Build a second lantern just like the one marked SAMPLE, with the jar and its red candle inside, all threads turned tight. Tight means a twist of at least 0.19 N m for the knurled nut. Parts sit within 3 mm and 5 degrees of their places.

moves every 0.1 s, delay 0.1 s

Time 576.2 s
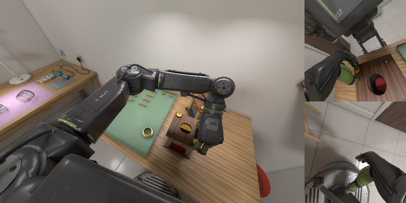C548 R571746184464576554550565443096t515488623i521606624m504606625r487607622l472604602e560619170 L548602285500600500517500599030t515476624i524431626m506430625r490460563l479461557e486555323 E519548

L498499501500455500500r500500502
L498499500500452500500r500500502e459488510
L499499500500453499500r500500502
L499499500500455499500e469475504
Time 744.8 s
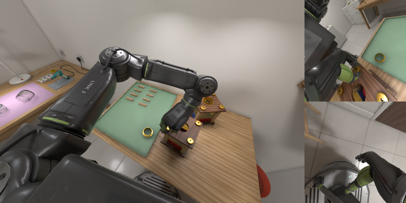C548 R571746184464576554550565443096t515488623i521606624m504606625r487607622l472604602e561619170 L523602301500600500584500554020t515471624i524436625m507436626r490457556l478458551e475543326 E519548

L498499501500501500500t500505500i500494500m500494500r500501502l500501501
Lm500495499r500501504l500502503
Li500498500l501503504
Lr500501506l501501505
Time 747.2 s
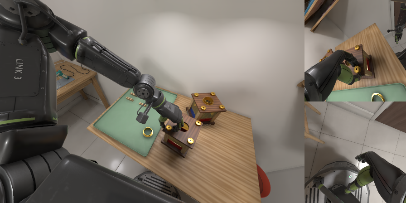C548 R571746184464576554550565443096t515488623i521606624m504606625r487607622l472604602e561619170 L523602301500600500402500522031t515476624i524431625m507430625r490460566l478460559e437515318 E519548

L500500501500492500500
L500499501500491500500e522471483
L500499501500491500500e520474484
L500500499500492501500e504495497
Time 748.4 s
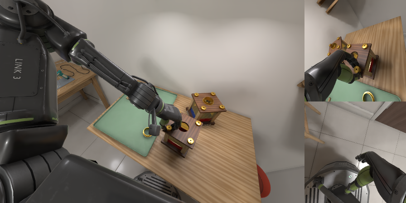C548 R571745184464576554550565443096t515488623i521606624m504606625r487607622l472604602e561619170 L524602301500600500401500483022t515472625i524435625m507435625r490460566l478460559e438514318 E519548

L500500501500502500500t503472489i498511496m499511495l501500497
L500500501500511500500t504472489i498512496m500511495r500500497e500497498
L500499500500520500500t504472488i498513495r500500497l500500498e503489494
L501499501500522500500t503473489r500500497l500500498e503493496
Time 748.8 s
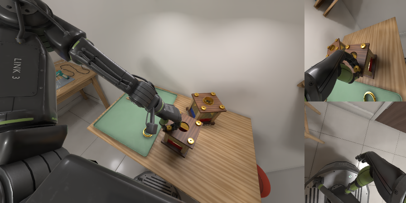C548 R571745184464576554551565443096t515488623i521606624m504606625r487607622l472604602e561619170 L523602301500600500400500494017t515468624i523436625m506437624r490460563l479460556e438514317 E519548

L501499501500520500500t502476490i499513496r500500497l500500498
L501499501500519499500t500482494i499509498m500506498r500500497l500499498e485532514
L501499500500519499500t500481493i499509497l500499498e483543517
L500499501499520500500t500479492i499510497m499507497r500499498l500499498e487545515
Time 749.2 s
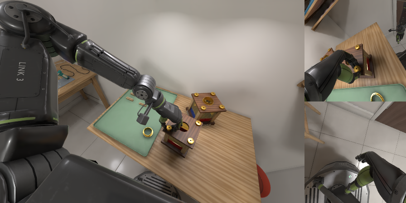C548 R571746184464576554550565443096t515488623i521606624m504606625r487607622l472604602e561619170 L523602301500600500403500524017t516469624i523436625m506437624r490460559l479460554e435518319 E519548

L500499501500528500500t500480493i499510497r500499498l500499498e494550514
L500499501500537500500t500483494i499509497m500506497
L500499501500543500500t500481493i498510497m500507497r500499499
L500499501500546500500m500508497
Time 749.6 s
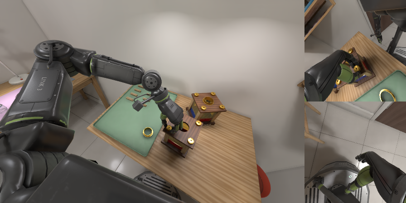C548 R571745184464576554550565443096t515488623i521606624m504606625r487607622l472604602e561619169 L523602301499600500424500565017t516468623i524435625m506436624r490459557l478459552e433538325 E519548

L500499501500547500500t500481494i498512497m500509497r499498499e536515509
L500499501500547499500t499484495i499511497m500508497l500500499
L499499500500546500500t499485495e541505504
L499499500500546500500t499484495
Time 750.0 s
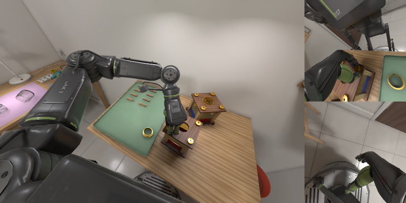C548 R571746184464576554550565443096t515488623i521606624m504606625r487607622l472604602e561619169 L523602301500600500484500599017t515468624i524436625m506436624r490458556l478458551e447546329 E519548

L499499501500547500500t500487497i498508498m500507498e542497498
L499499501500546500500t500488497i498507498m500506498e539492496
L499499501501546500500t500489497r500499500
L499499500501546500500t500491497i499506498m500505498e533495493
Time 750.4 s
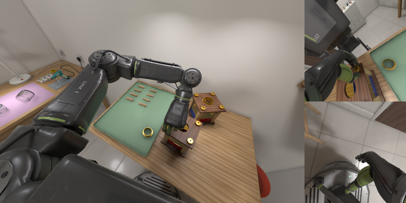C548 R571746184464576554550565443096t515488623i521606624m504606625r487607622l472604602e561619170 L523602301500600500552500585018t514469624i524436625m506436625r490457556l478458551e465546328 E519548

L499499500500536500500t500496499i500503499m500502499e525490493
L498499501500523500500t500501500i500499500m500499500r500501500e515485494
L498499501500511500500t500502500i500497500m500497500
Lt500504500i500495500m500495500
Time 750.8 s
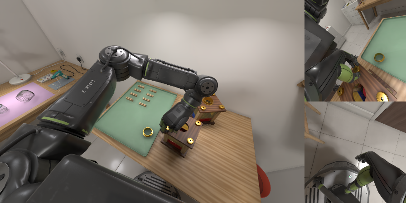C548 R571746184464576554550565443096t515488623i521606624m504606625r487607622l472604602e561619170 L523602301500600500585500553020t514470624i524435625m505435625r490457556l478458551e475542326 E519548

L499500500500492500500t500506500i500495500m500494500r500501502l500500502
L499500500500480500500t501505500i500497500m501497500r500501504l500501503e489500503
L499499501500468500500t501503500l501502506
L499499501500459500500r500501506l501501503
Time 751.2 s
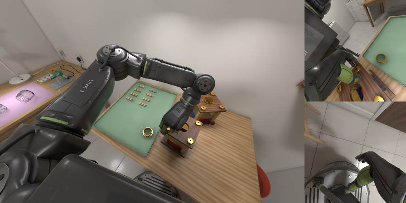C548 R571746184464576554550565443096t515488623i521606624m504606625r487607622l472604602e561619169 L523602301500600500574500568031t514476624i524430625m506430625r490459559l478459553e474541326 E519548

L499500500500455500500l501502503
L499500500500454500500r500501505l501501503
L499499500500454500500r500500502e460497502
L499499500500454500500r500500502
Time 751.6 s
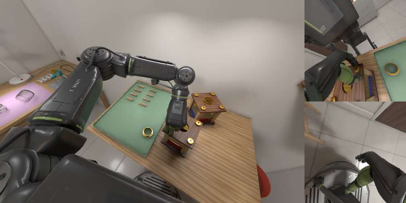C548 R571745184464576554550565443096t515488623i521606624m504606625r487607622l472604602e561619169 L523602301499600500515500599031t515476624i524430625m506430625r490460565l479461558e461543329 E519548

L499499500500454500500l500500501e457492497
L499499500500454499500l500500501
L499499500500454499500e461485492
L499500499500455500500
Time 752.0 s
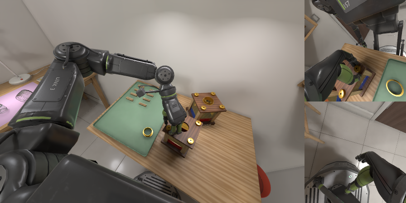C548 R571745184464576554551565443096t515488623i521606624m504606625r487607622l472604602e561619169 L523602301499600500447500585031t515476624i524430625m506430625r490460566l479461559e443540328 E519548

L499499499500457500500
L500499499500461500500e487465486
L500499500500465500500
L501499500501473500500
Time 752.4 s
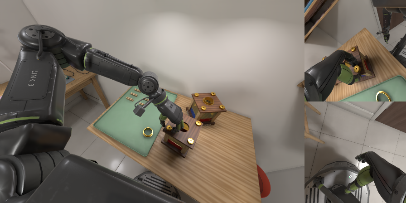C548 R571745184464576554550565443096t515488623i521606624m504606625r487607622l472604602e561619169 L523602301499600500408499538031t515476624i524430625m506430625r490460566l479461559e434528323 E519548

L501499500501480500500e516458484
L500500500500482500500
L499500500499483500500e510481491
L499499499499483500500
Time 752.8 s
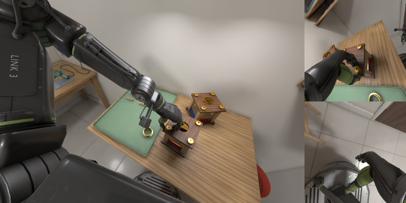C548 R571746184464576554550565443096t515488623i521606624m504606625r487607622l472604602e561619170 L523602301500600500400500508031t515476624i524430625m506430625r490460566l479461559e439511316 E519548

L500499501500484500500
L500499502501485500500
L500500502500489500500
hold
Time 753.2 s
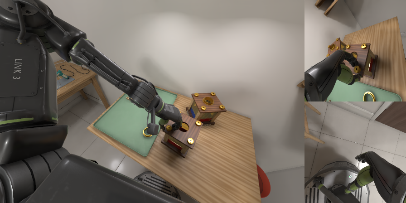C548 R571746184464576554550565443096t515488623i521606624m504606625r487607622l472604602e561619170 L523602301500600500401500486031t515476624i524430625m506430625r490460566l479461559e438514318 E519548

L501499500500499500500
hold
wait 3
L500500500t500495500i500504500m500504500
hold
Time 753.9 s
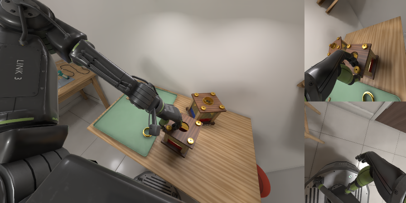C548 R571746184464576554550565443096t515488623i521606624m504606625r487607622l472604602e561619170 L524602301500600500401500483031t515476624i524430625m506430625r490460566l479461559e437516318 E519548

Lt500495500i500504500m500504500
Lt500498500i500504500m500504500
Lt501495499i500501500m500501500
Lt502482494i499507498m499506497r500500498l500499498
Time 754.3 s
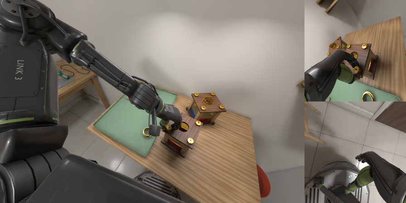C548 R571746184464576554550565443096t515488623i521606624m504606625r487607622l472604602e561619170 L524602301500600500401500483022t515473625i524436625m506435625r490460566l479461559e437516318 E519548

Lt503470488i498512495m499512494r500500497l501500497
Lt503469487i498513495m499513494l501499497
L501499501500502500500t503468486i498514495m500514494r500500497l501499497e498503501
L501499501500511500500t503468486i498514495m500515494r500500497e496503500
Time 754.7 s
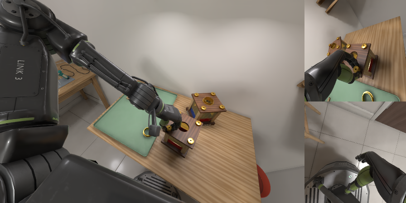C548 R571746184464576554550565443096t515488623i521606624m504606625r487607622l472604602e561619170 L523603301500600500401499484017t516469623i523438624m506436624r490460563l479461556e437516319 E519548

L500499501500521500500t502470487m500514494l500500498e498496497
L501499502500524499500t502472488i498512496m499513495r500500497l500500498e497500500
L501499502500522499500t501476491i498510497m499512496l500500498e492519507
L501498502500521499500t501478492i498508497m500510496r500499497l500499498e488536512
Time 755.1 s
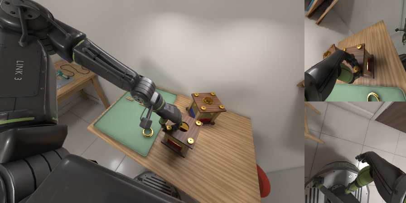C548 R571746184464576554550565443096t515488623i521606624m504606625r487607622l472604602e561619170 L523603301500600500401500512016t516469624i524438624m506437624r490460560l479460553e436516318 E519548

L501499501499522499500t500479493i499508498m500509497l500499498e487545514
L501499501499528500500t500481494i499508498m500508497r500499498e494552515
L500499501500537500500t499483494i499507498m500507497l500499499
L500499500500543500500t499485495i499507498m500506498r500499499
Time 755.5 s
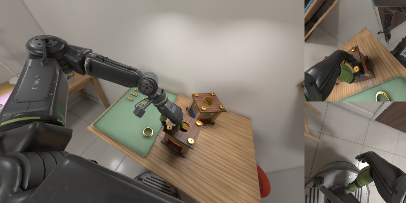C548 R571746184464576554551565443096t515488623i521606624m504606625r487607622l472604602e562619170 L524602301500600500413500549017t516469624i524437625m506437625r490459557l478459551e432534324 E519548

L500499500500546500500t498487496i499507498m500506498
L500499500499547500500t498486495m500507497r499499499e535516509
L500499500499547500500t499484495i499508498r499499499
L500499500500546500500t499482494i499509497m500509496
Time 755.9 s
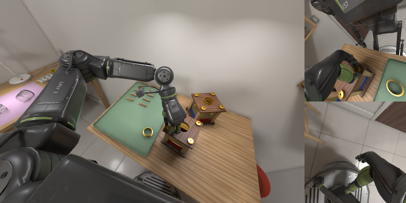C548 R571746184464576554550565443096t515488623i521606624m504606625r487607622l472604602e561619170 L523603301500600500464500593018t515469624i524437625m506436625r490458556l478458551e442546328 E519548

L500499500500547500500t500481494i499510497e544503501
L500499499500547500500
L499499499501547500500i498509497r500499500e542492496
L499499500501547500500t499481494
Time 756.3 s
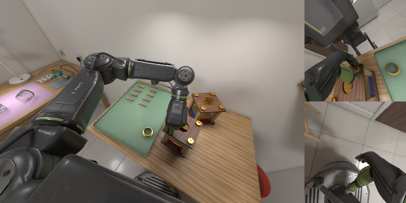C548 R571745184464576554550565443096t515488623i521606624m504606625r487607622l472604602e561619169 L523602301501600499532501595017t515469624i524438625m506437624r490457556l478458551e460548329 E519548

L499499500501547501500e536494493
L499499500501539501500t500491498i499504499m500504499e528491493
L499499499501526500500t501500500i501500500m500500501r500501500e517486494
L498499500501514500500t500502500i501498500m500498500
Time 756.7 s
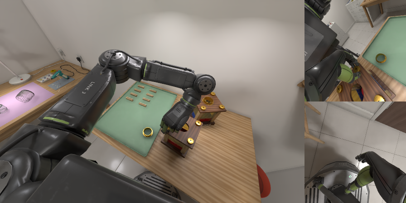C548 R571745184464576554550565443096t515488623i521606624m504606625r487607622l472604602e561619169 L523602301500600500581500558018t516470624i524437625m506437625r490457556l478458551e474545326 E519548

L498499500t499504500i500496500m500496500e504493498
L499499500500495500500i500496500m500495500e498496500
L499499501500483500500m500497500e490500503
L498500501500470500500t500502500i500498500r500501502l500501502
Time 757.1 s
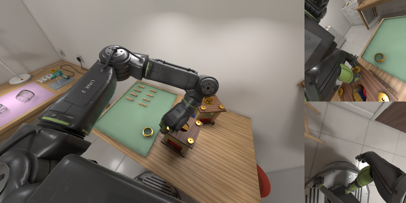C548 R571746184464576554550565443096t515488623i521606624m504606625r487607622l472604602e561619169 L523602301500600500582500557026t515474624i524433625m506432625r490458556l478458551e476542326 E519548

L499500501500460500500i500498500m500499500r500503503l500501503
L499500501500455500500t500502500r500501506l501503504
L499499500500455500500m501499500l501501505
L499499500500454500500r500500503e460499503
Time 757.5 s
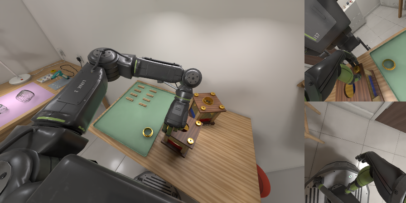C548 R571746184464576554550565443096t515488623i521606624m504606625r487607622l472604602e561619170 L523603301500600500535500594030t515476624i524431625m506431625r490460561l478461555e466544328 E519548

L499499500500453500500r500500502l500500503
L499499500500454499500r500500502e457494498
L498499500500454499500r500500502l500500502
L499499500500454500500r500500502e461485492
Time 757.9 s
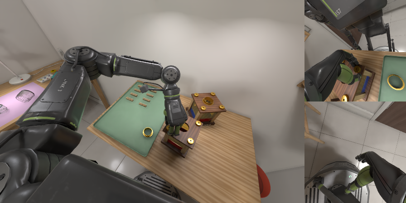C548 R571746184464576554550565443096t515488623i521606624m504606625r487607622l472604602e561619170 L523603301499600500466500594030t515476624i524431625m507431625r490460564l478461558e448543329 E519548

L499500499500454500500r500500502
L500499499500457500500e475476489
L500499499500461499500
L500499500500465499500e495461486
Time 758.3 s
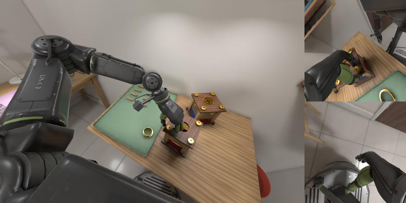C548 R571745184464576554551565443096t515488623i521606624m504606625r487607622l472604602e561619170 L524602301499600500415500553030t515476624i524431625m507431625r490460566l478460559e434535325 E519548

L500499500500470500500
L500499500500475501500e511464487
L500500499500477501500e505484494
L500500499500478500500t500498500i499501500m500502500e497506502
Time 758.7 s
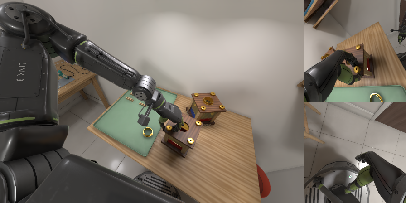C548 R571746185464576554550565443096t515488623i521606624m504606625r487607622l472604602e561619170 L523602301499600500401499513030t515476624i524431625m507431625r490460566l478460559e435518319 E519548

L500499501500480499500t500495500i499504500m500504500
L500499502500483499500
L501499502500489500500t500495500i500504500m500504500
Lt500499500i500499500m499500500
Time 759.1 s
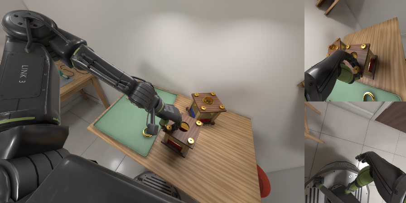C548 R571745184464576554550565443096t515488623i521606624m504606625r487607622l472604602e562619169 L524602301500600500401500485023t515472624i523434625m507434625r490460566l478460559e434522320 E519548

Lt501486496i499506499m499506498r500500499l501500499
L500500500t503471489i498513496m499513495r500500497l501500497
L499500500500508500500t504464483i498517494m500516492
L500500501500519500500t503467485i498514495m500515493r500500497
